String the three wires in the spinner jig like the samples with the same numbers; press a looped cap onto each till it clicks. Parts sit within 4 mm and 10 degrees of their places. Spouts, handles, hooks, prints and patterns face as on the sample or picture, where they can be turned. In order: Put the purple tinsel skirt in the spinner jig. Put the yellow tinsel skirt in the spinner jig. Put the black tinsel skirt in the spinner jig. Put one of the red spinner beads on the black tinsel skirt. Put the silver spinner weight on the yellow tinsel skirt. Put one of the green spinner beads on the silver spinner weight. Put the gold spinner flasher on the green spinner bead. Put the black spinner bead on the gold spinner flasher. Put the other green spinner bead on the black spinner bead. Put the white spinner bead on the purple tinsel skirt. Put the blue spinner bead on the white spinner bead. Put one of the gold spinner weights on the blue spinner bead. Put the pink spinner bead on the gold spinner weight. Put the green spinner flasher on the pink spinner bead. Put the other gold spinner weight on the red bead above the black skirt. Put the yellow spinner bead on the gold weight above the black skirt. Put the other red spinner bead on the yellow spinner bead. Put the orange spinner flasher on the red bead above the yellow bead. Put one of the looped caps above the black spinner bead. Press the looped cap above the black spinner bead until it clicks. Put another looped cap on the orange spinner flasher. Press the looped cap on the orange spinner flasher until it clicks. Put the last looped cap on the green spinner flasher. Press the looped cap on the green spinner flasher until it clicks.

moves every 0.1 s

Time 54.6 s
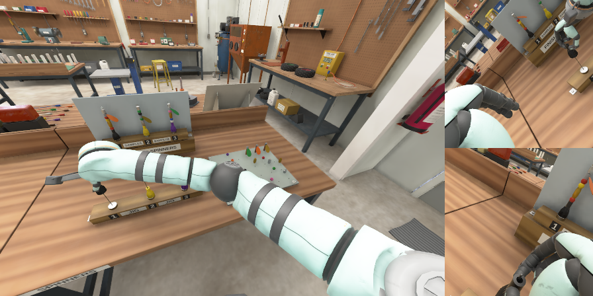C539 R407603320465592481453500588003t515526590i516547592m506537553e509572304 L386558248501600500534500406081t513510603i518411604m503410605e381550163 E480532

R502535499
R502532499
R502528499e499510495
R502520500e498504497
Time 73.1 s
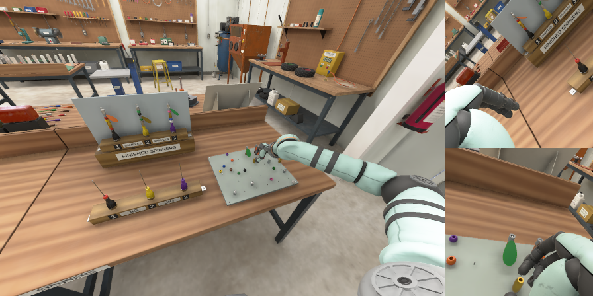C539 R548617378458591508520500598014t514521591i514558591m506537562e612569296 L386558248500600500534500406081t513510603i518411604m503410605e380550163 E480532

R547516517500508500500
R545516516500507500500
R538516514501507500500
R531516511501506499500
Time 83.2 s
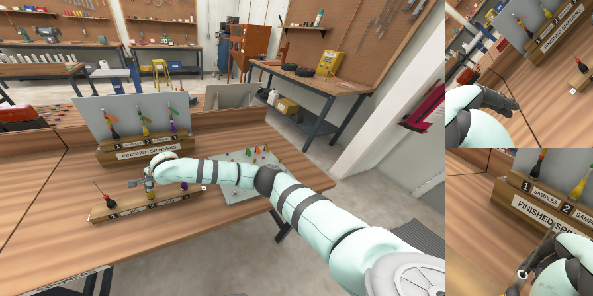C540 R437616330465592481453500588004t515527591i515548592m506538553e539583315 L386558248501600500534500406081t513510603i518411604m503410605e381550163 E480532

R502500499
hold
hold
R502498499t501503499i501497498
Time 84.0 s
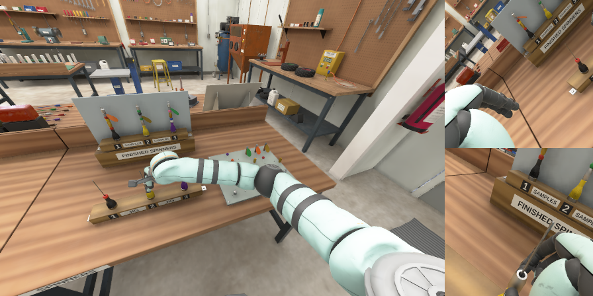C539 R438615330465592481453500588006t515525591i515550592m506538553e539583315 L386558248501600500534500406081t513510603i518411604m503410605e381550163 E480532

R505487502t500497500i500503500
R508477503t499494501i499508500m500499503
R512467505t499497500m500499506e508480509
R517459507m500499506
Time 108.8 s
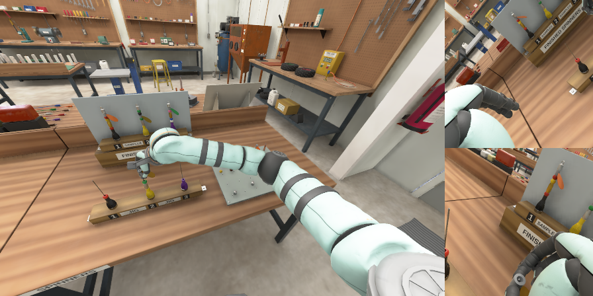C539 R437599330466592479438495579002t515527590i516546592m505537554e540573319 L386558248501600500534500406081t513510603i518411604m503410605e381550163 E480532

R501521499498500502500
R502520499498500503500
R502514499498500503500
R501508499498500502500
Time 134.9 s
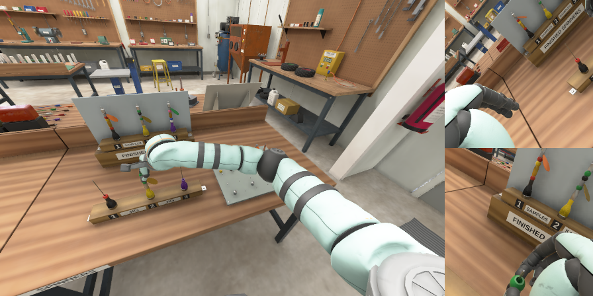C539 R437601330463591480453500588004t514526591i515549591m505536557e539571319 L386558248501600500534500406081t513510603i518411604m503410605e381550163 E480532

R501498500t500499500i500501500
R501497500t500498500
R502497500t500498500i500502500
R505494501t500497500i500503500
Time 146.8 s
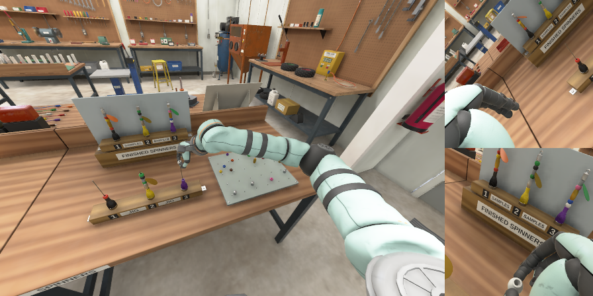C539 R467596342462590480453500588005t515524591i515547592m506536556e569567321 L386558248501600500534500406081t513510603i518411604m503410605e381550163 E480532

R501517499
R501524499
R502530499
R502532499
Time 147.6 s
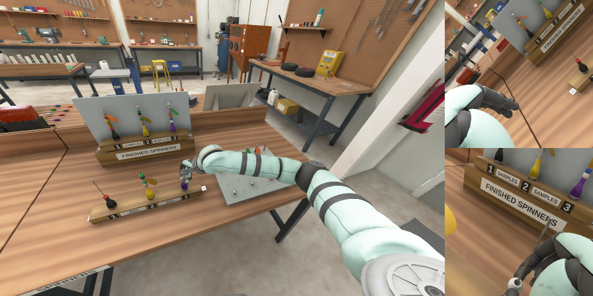C539 R467617341462590479453500588004t515524591i515547592m506536556e569580317 L386558248500600500534500406081t513510603i518411604m503410605e381550163 E480532

R502501500
R502499500
hold
Rt499501499i500497499
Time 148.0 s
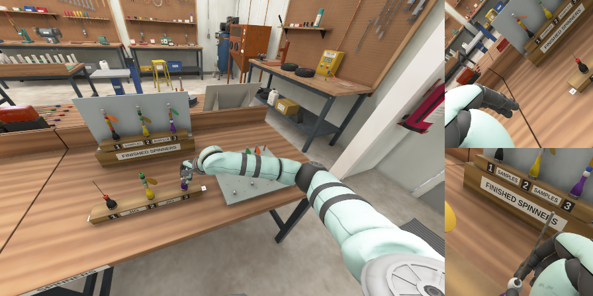C539 R467617342462590480453500588004t515524591i515547592m506536556e569580317 L386558248501600500534500406081t513510603i518411604m503410605e381550163 E480532

R501498499t500500499i500499500
R501497499t500499500i500501500
Rt500499500
R502497500t500498500i500502499
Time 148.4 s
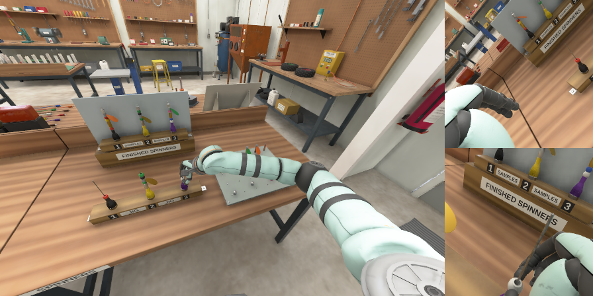C539 R467617341462590480453500588006t514523591i515548592m506536556e569580317 L386558248501600500534500406081t513510603i518411604m503410605e381550163 E480532

R506496502t500497500i500502499
R511494505t499494500i499507499m500500501
R519492510500501500500t500496500i499509500m500500503
R527492515500502500500t500499500i499507500m500500505
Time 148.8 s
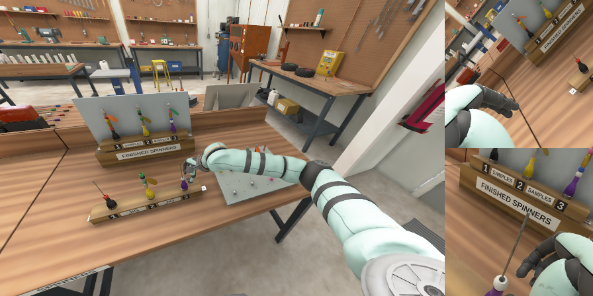C539 R472615344462590480454500589015t514518591i515555591m506536557e573578317 L386558248501600500534500406081t513510603i518411604m503410605e381550163 E480532

R533498522500504500500t500502500
R536505528500506500500m500500503
R537510531500508500500t500502500
R538512531500508500500
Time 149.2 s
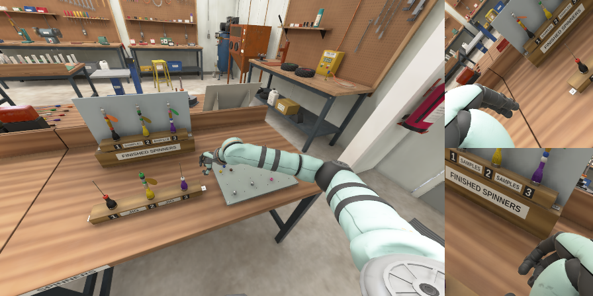C539 R486617356460590483462500592014t514520591i514558591m506536562e583576314 L386558248501600500534500406081t513510603i518411604m503410605e381550163 E480532

R538512531501508499500e516496495
R537512531501509499500
R536513530500509500500
R534514529500508500500
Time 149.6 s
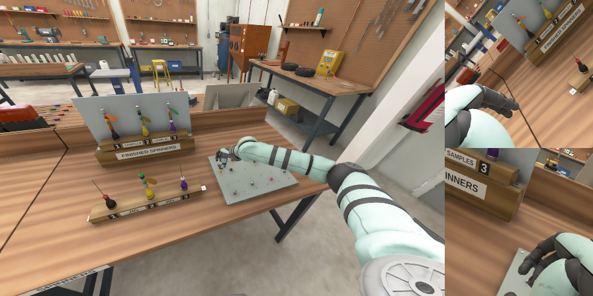C540 R503623370459590488474500597014t514521591i514558591m506536562e589575312 L386558248500600500534500406081t513510603i518411604m503410605e381550163 E480532

R529515524501506500500
R523514519501505499500
R516510513500505499500
R509506507500503500500
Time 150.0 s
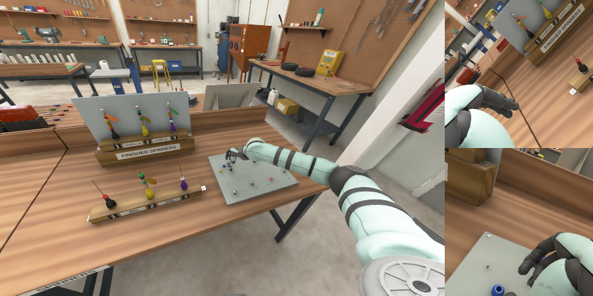C540 R513630379459591492482501598014t514521591i514558591m506536562e590577311 L386558248500600500534500406081t513510603i518411604m503410605e381550163 E480532

R505502503
hold
hold
hold
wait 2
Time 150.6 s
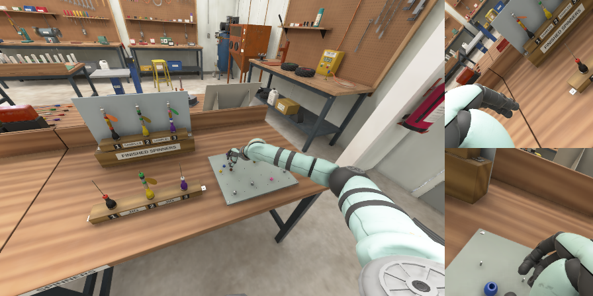C540 R514631380458591492483500599014t514521591i514558591m506536562e590577310 L386558248500600500534500406081t513510603i518411604m503410605e381550163 E480532

R499499499
hold
R500498499
hold
hold
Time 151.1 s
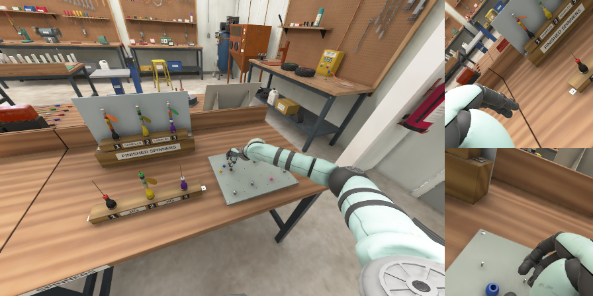C540 R514631380458591492483500599014t514521591i514558591m506536562e590578311 L386558248500600500534500406081t513510603i518411604m503410605e381550163 E480532

R496501498
R491504497
R490509497
R490513497
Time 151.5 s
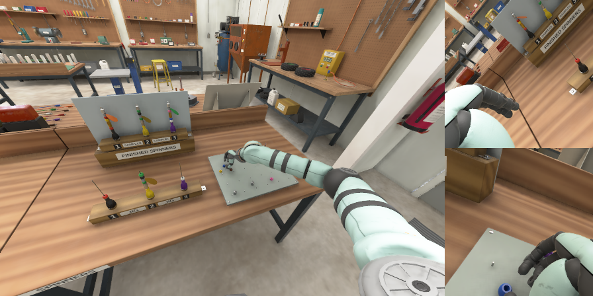C540 R510634380458591492483500598014t514521591i514558591m506536562e587580311 L386558248500600500534500406081t513510603i518411604m503410605e381550163 E480532

R494512497
R499509498
R501504499
hold
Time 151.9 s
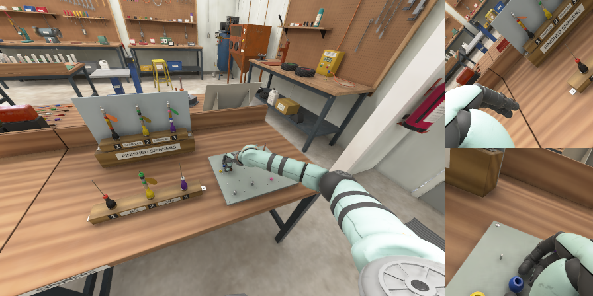C540 R509638379458591492483500599014t514521591i514558591m506536562e586582311 L386558248500600500534500406081t513510603i518411604m503410605e381550163 E480532

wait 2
Rt500504500i500495500
hold
Ri500495500
Rt500503500i500495500
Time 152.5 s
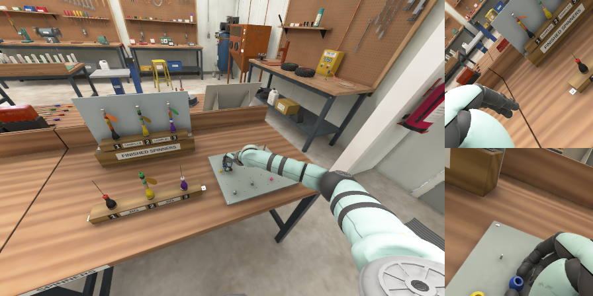C540 R509638379458591492483500599008t514524591i515554591m506536562e586582311 L386558248500600500534500406081t513510603i518411604m503410605e381550163 E480532

Ri500495500
Rt500502500i501495500
Rt500499499i500499499
Rt500501498i500498498m500500498
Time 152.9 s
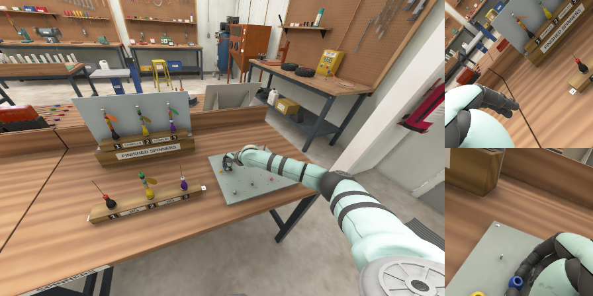C540 R509638379458591492483500599005t514525591i515550592m506536562e586582311 L386558248500600500534500406081t513510603i518411604m503410605e381550163 E480532

Rt500501499i500499499m500500497
Rt500502500i500498500
Rm500500498
Rm500500498
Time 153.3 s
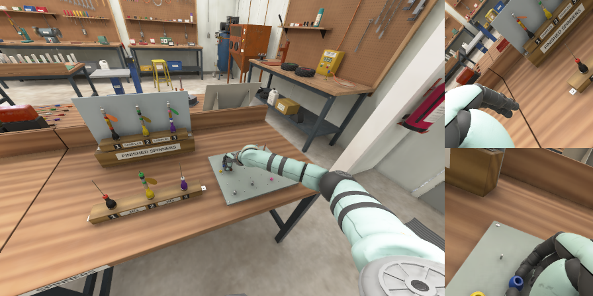C540 R509638379458591492483500599005t514525590i515550592m506536559e586582311 L386558248500600500534500406081t513510603i518411604m503410605e381550163 E480532

Rt501503499i501497499
R501496500
R501490500
R500482499
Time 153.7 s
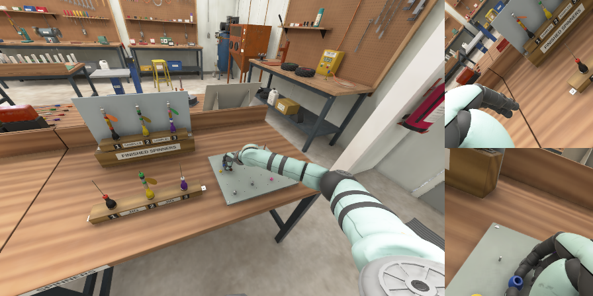C540 R509636379458591492483500598005t515526590i516550592m506536558e586582311 L386558248500600500534500406081t513510603i518411604m503410605e381550163 E480532

R500473498
R496466495500499500500
R490460490500498500500
R483460483500496500500
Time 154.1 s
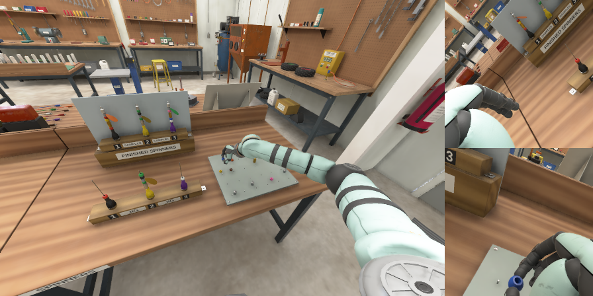C540 R506622377459591492481500598005t515526590i516550592m506536558e588575312 L386558248500600500534500406081t513510603i518411604m503410605e381550163 E480532

R476464478500494501500
R473467475500494501500
R472467474499494500500e491485508
R472467474499493500500e489484508
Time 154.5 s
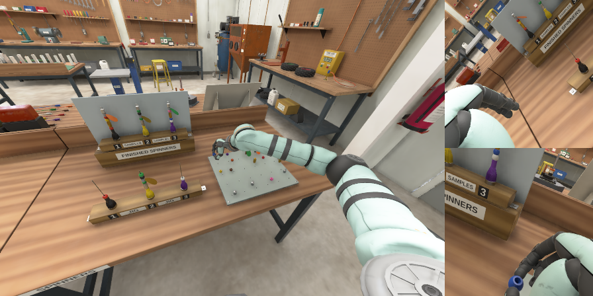C540 R495607367459590489473500596005t515526590i516550592m506536558e586569315 L386558248500600500534500406081t513510603i518411604m503410605e381550163 E480532

R473468474500493501500e488487508
R473468474500494501500
R472469473499494501500i500497498m500501499
R471472473499493501500i500496498
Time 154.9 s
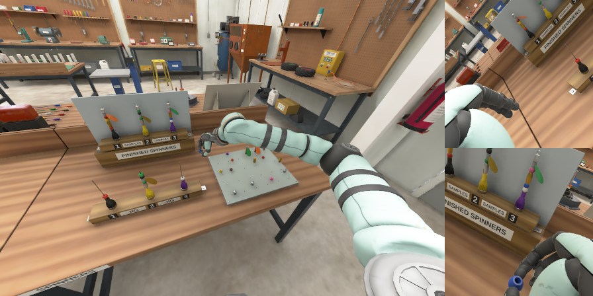C540 R482594355460590484464500593005t515526590i516550592m506537557e580563319 L386558248500600500534500406081t513510603i518411604m503410605e381550163 E480532

R470479472500493501500
R472489473500494500500t500503499m500500499
R477501477499495500500
R483507483499496501500i500497499
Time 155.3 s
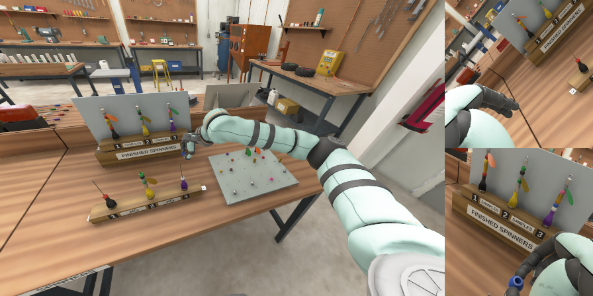C540 R470589344461590480456500590005t515526590i515549591m506537556e571562321 L386558248500600500534500406081t513510603i518411604m503410605e381550163 E480532

R491508490500497501500i500498499
R497505495m500500501
R499502497t501502500
hold
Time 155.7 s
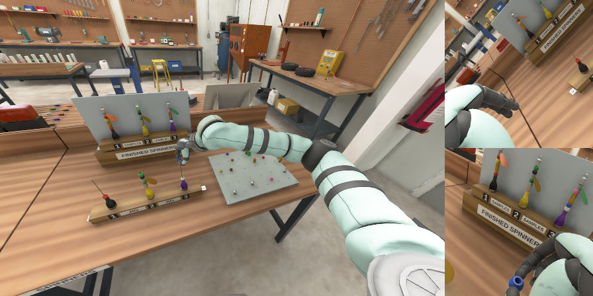C540 R467592341461590479453500588005t515526590i515550592m506537557e569564321 L386558248500600500534500406081t513510603i518411604m503410605e381550163 E480532

hold
hold
hold
R502498500
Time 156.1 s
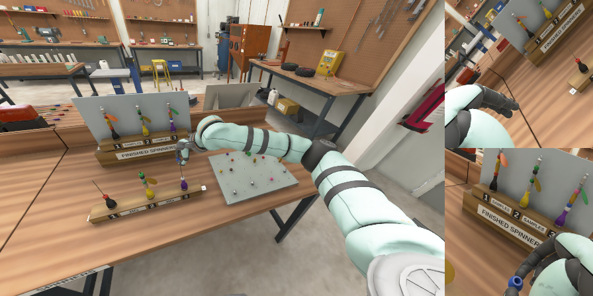C540 R467592341461590479453500588005t515525591i515549592m506537557e569564321 L386558248501600500534500406081t513510603i518411604m503410605e381550163 E480532

R503498500
hold
hold
hold
R502502499
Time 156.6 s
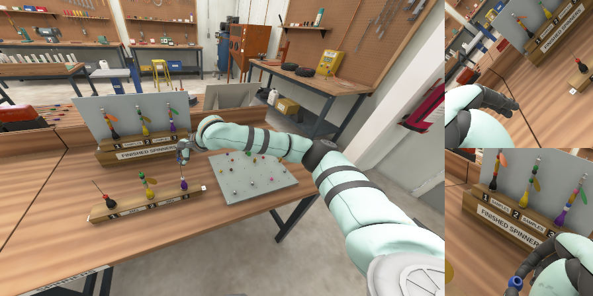C540 R467592341461590479453500588005t515525591i515549592m506537557e569564321 L386558248501600500534500406081t513510603i518411604m503410605e381550163 E480532

R502506500
R502506500
R501505499
R501509499
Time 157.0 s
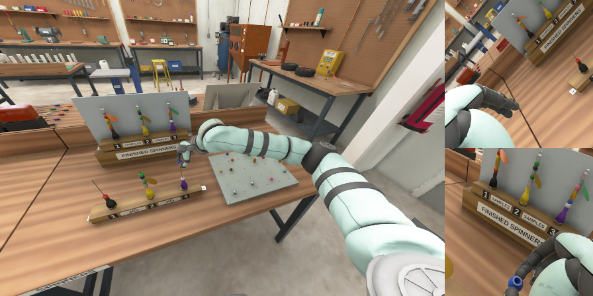C540 R467595341461590479453500588005t515525591i515549592m506537557e570566321 L386558248501600500534500406081t513510603i518411604m503410605e381550163 E480532

R501514499
R501520499
R501526500
R501527500
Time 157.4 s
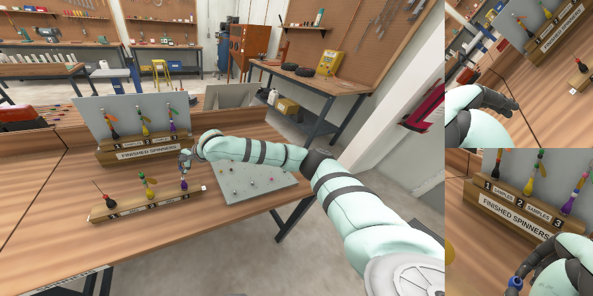C540 R467603341461590479453500588005t515525591i515549592m506537557e570572320 L386558248501600500534500406081t513510603i518411604m503410605e381550163 E480532

R502526499
R502520499
R501512499
R501505499
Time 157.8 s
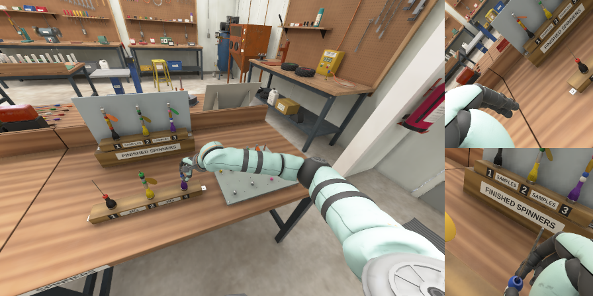C540 R467614341461590479453500588005t515525591i515549592m506537557e570577318 L386558248500600500534500406081t513510603i518411604m503410605e381550163 E480532

hold
hold
R501498500t500502499
R501497500t500501500i500499500
Rt500499500i500501500
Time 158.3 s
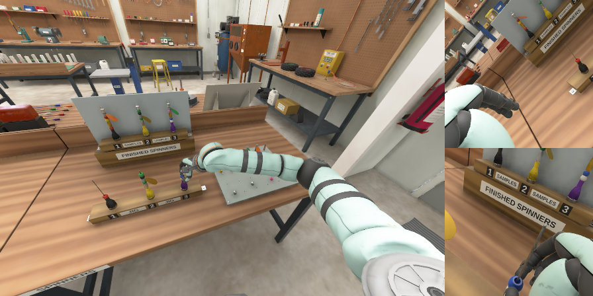C540 R467614341461590479453500588005t515525591i515550592m506537557e570577318 L386558248501600500534500406081t513510603i518411604m503410605e381550163 E480532

R502497500t500498500
R506496502t500498500i500502500
R512494504t500497500i500503500
R520492508500501500500t499495500i499507500m500500502
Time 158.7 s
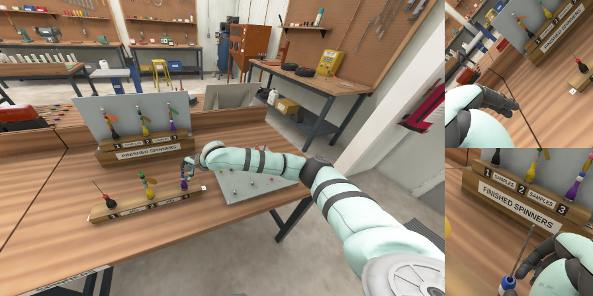C540 R470613342461590479453500588009t515523591i515552592m506537557e572576318 L386558248501600500534500406081t513510603i518411604m503410605e381550163 E480532

R529490512500502500500t499498500m500500503
R538494515500505500500m500500504
R544499517500508500500
R547503517500509500500m500500502
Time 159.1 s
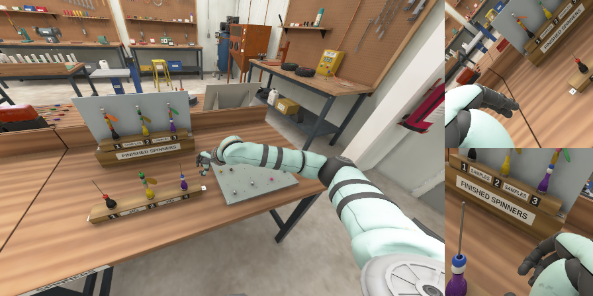C540 R485611349459590482460500592014t514520591i514558592m506537561e584573315 L386558248501600500534500406081t513510603i518411604m503410605e381550163 E480532

R548504518500509500500
R548505518500510499500
R548504518500510499500
R547504517500510500500m500500501e525487485
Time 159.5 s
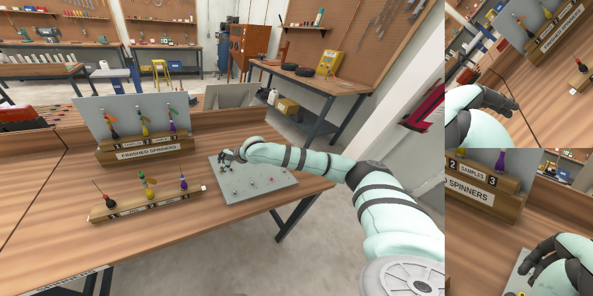C540 R506614358458590488474500597014t514521591i514558592m506537562e598569308 L386558248501600500534500406081t513510603i518411604m503410605e381550163 E480532

R547504517500510500500
R548505518500510499500
R548505518500510499500
R548505518500510499500
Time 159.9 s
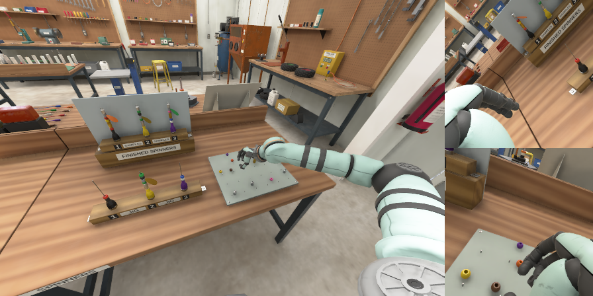C539 R527617366457590495489501599014t514521591i514558592m506537562e608564302 L386558248500600500534500406081t513510603i518411604m503410605e380550163 E480532

R547505517500510499500
R547504517501510500500
R547504517501510500500
R547504517500510499500
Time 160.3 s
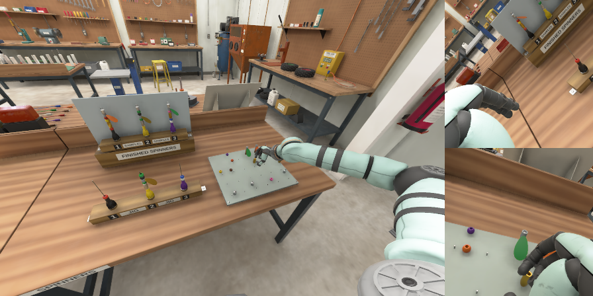C539 R548619375457590502504500600014t514521591i514558592m506537563e613561296 L386558248500600500534500406081t513510603i518411604m503410605e380550163 E480532

R548505518500510499500
R547505518500510499500
R547505517500510500500
R546506517501510500500
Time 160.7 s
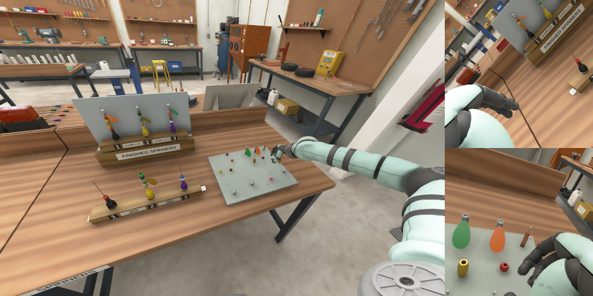C539 R569622383458590508519501598014t514521591i514558592m506537563e615559294 L386558248500600500534500406081t513510603i518411604m503410605e380550163 E480532

R543508516501510499500
R537511513500509499500
R529513510500507499500
R519510507500505499500
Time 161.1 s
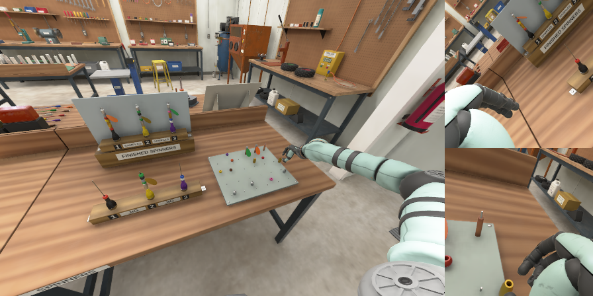C539 R585627389460591513532501595014t514521591i514558592m506537563e615563294 L386558248500600500534500406081t513510603i518411604m503410605e380550163 E480532

R511506504
R505502501501501500500
R501499500501501500500
R500498499
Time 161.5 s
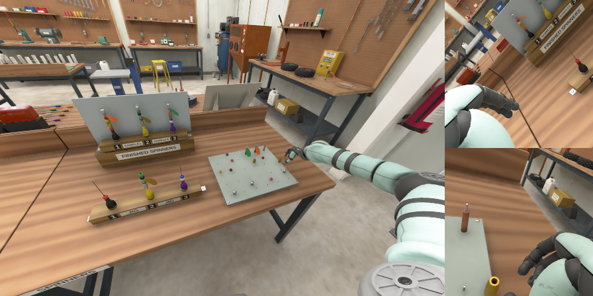C539 R588629391460591515534500594014t514521591i514558592m506537563e614564295 L386558248500600500534500406081t513510603i518411604m503410605e380550163 E480532

hold
hold
hold
R499498499
R498498499
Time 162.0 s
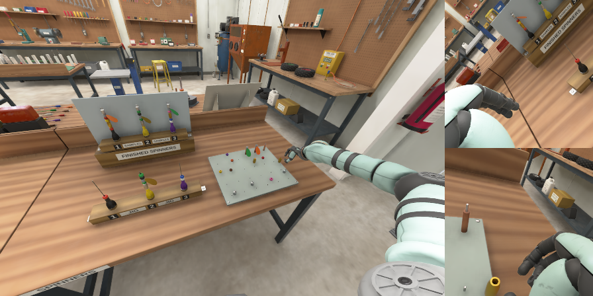C539 R588629391460591515535500594014t514521591i514558592m506537563e614564295 L386558248500600500534500406081t513510603i518411604m503410605e380550163 E480532

hold
hold
hold
R496500500
R491503502
